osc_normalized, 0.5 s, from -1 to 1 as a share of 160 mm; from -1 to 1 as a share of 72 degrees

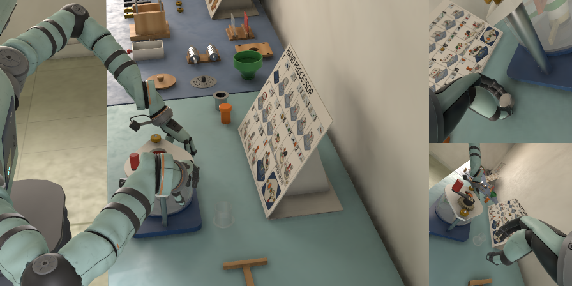R 470 -139 208, 13 22 -97, 48 84 26, 36, tips 12 15 105, 20 63 105, 5 64 106. L 480 275 13, -1 0 -100, -88 48 1, 24, tips 12 -20 104, 20 -57 106, 6 -56 105. Base. Camera 419 -1298 1082, 8 83 -55, 99 -12 -4

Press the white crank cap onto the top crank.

[0.000, 0.000, 0.000, 0.000, 0.000, 0.000, 0.10, 0.000, 0.000, 0.000, 0.000, 0.000, 0.000, 0.000, 0.000, 0.000, 0.002, -0.002, 0.161, -0.001, 0.001, -0.007, 0.79, 0.000, -0.008, -0.002, -0.004, 0.012, -0.004, 0.001, 0.007, 0.000, 0.000, 0.000, 0.000]
